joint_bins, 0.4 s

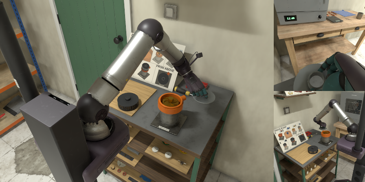R joints 13 57 9 77 118 -66 -8, 613 -237 151, 37 -35 -86, -68 -73 0, 25, tips 15 17 124, 14 72 125, 7 44 65, -10 40 58, -21 40 52. Torso joints 813. Base. Camera -318 -475 896, 64 46 -62, 56 -83 -4

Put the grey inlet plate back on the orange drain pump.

124 74 137 194 119 139 132 28 128 128 128 128 128 128 128 129 127 128 128 128 128 129 127 128 128 128 128
